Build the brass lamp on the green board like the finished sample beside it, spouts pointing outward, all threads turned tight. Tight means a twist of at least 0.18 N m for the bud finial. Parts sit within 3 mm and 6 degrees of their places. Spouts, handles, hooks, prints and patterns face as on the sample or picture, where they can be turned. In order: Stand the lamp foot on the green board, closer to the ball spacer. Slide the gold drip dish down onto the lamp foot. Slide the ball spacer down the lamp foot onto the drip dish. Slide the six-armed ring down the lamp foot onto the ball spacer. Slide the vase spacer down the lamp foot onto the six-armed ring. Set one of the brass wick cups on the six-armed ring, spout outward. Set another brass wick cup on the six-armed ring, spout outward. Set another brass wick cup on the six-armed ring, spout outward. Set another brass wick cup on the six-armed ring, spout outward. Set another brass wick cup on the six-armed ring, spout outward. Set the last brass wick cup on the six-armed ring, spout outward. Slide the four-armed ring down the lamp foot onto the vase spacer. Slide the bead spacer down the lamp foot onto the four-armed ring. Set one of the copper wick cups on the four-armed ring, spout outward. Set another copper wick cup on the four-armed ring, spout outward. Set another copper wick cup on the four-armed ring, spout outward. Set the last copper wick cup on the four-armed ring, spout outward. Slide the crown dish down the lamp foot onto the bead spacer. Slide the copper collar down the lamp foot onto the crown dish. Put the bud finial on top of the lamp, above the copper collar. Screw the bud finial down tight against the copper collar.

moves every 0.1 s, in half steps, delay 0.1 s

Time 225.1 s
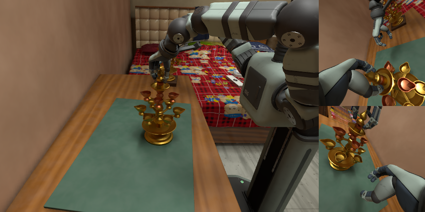C530 R503584467509599488418500443035t513516604i520563605m505563605r492534555e574527529 L501568417500600500577500437036t513485604i520436605m505436605r492466555e570508353

L502498498500398500500
L502498498500398500500
L502498498500396500500
L502500498498398500500t499499500i500501500m500501500
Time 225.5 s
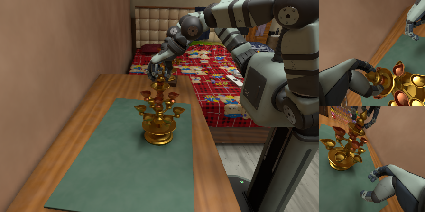C530 R503584467509599488418500443035t513516604i520563605m505563605r492534555e574527529 L501568417500600500600500497035t513485604i520437605m505436605r492466555e573504367

L502500498498418500500t499496500i500505500m500505500e488522604
L502500498500442502500
L503500495502468500500t500496500i500505500m500505500
L503500495500488500500t500496500i500505500m500505500
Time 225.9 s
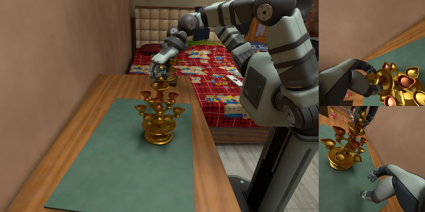C530 R503584467509599488418500443035t513516604i520563605m505563605r492534555e574527529 L501568417500600500583500556028t512482604i520441605m505441605r492466555e571507390

Lt500501500i500505500m500505500
Li500505500m500505500
L502500498500502500500m500505500
L502500498500518500500i499500500m500505500
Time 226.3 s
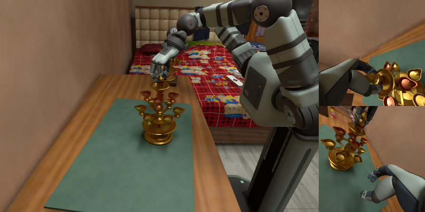C530 R503584467509599488418500443035t513516604i520563605m505563605r492534555e574527529 L501568417500600500581500558024t512483604i520446606m505446605r492466555e571508390

L504498497500538500500t500497500i499502500m500501500
L504498497500566500500t501489498i499505498m500503498r500500499
L502498498502588500500t501483496i499509497m499505497r500500497
L502498500502600500500t501482496i499509497m499507497
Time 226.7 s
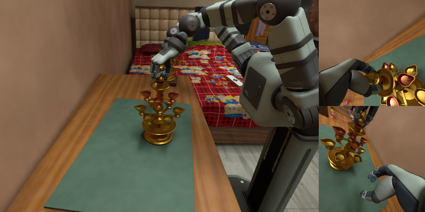C530 R503584467509599488418500443035t513516604i520563605m505563605r492534555e574527529 L501568417500600499596500527021t513481604i520446605m505448605r492466555e572504374

L500498500502604500500t500489498i499508498m500505498
L500496502500604500500t500488497i499509497r500500498
L502496502500602502500t500486497i499510497m500506498r500500498
L504496499502602502500t500488497m500505498r500500498
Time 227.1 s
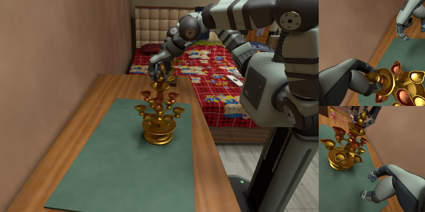C530 R503584467509599488418500443035t513516604i520563605m505563605r492534555e574527529 L500568417501600499593499463019t513480604i520446605m505449605r492466552e571507358

L504496499502602500500t500489498i499508498m500504499r500500498
L504496499500604500500t500488497i498509497m500505498r500500498
L506496499500604500500t501486496i498510497m500506497r500500498
L506498499500604500500t501485496i498512496m499508496r500499498
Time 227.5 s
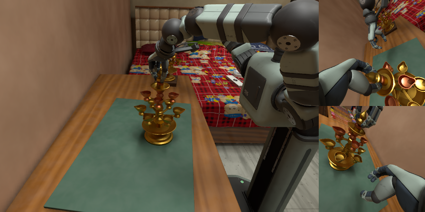C530 R503584467509599488418500443035t513516604i520563605m505563605r492534555e574527529 L500568418500600500534500406019t513479604i520446606m505448605r492466549e562515349

L504498497500602500500
L505498497500604500500
L505498497500600500500t500486496m500507497r500499499
L503498495498582500500
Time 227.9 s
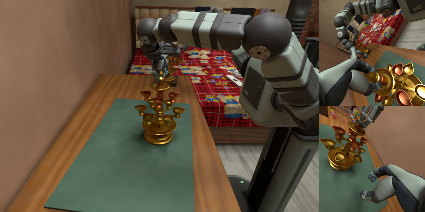C530 R503584467509599488418500443035t513516604i520563605m505563605r492534555e574527529 L501568418500600501460501408018t513478604i520446606m504448605r492465548e551522361

L503498495498558500500t500489497i499510497m500506497
L503498495498532500500t500496499i499504499m500502499
L503498495500508500500t500501500i499500500m499500500r500501501
L503498495500484500500i500499500
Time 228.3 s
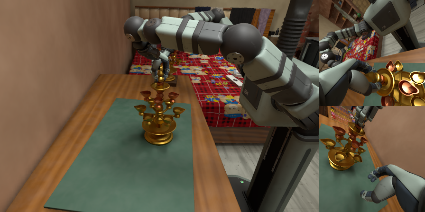C530 R503584467509599488418500443035t513516604i520563605m505563605r492534555e574527529 L501568418500600500430500429020t512478604i520445606m505447605r492465547e548526367

L503498495498462498500t500501500m500500499
L504498497498434498500t500501500i500500499m500500499
L504498497500410500500t501503500i500498499m500499499
L504498497500396500500t501507500i499493499m500493499r500500502e548468433
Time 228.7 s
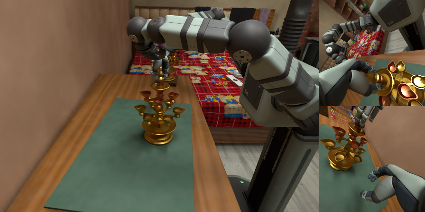C530 R503584467509599488418500443035t513516604i520563605m505563605r492534555e574527529 L501568418500600500457500410024t512480604i520443606m504444605r492466548e554520357

L502498498500394498500i499492499m501491499r500501504
L501498496498396498500t500503500i500494500m501492500r500501505
L504498497500396500500i500499500m501497500r500501505
L504498499500396502500m500500501r500500504
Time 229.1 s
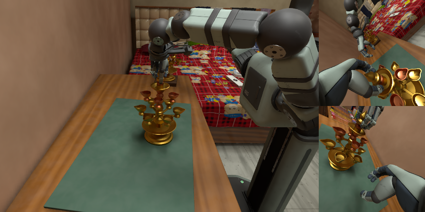C530 R503584467509599488418500443035t513516604i520563605m505563605r492534555e574527529 L501568417501600500532500405037t513486604i520435605m505436605r492467552e564514348

L504498499500398500500t500499500
L502500498500398500500
L502500498498398500500
L502500498498396500500e512472589
